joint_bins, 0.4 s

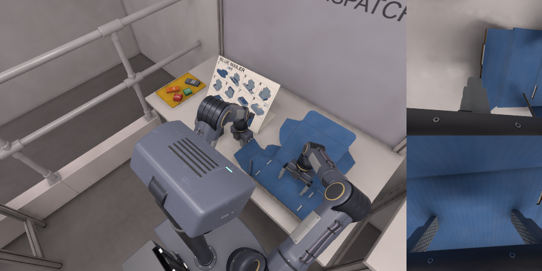R joints -10 63 15 72 -25 75 35, 483 -30 817, -34 -1 -94, 2 -100 0, 109. L joints -20 38 -42 100 17 47 -25, 464 270 858, 1 -13 -99, 2 -99 13, 0. Torso joints 475. Base. Camera -48 -148 1831, 33 50 -80, 76 -65 -9

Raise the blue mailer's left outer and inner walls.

128 128 128 129 128 128 128 254 129 113 139 123 137 151 128 1 128 128 128 128
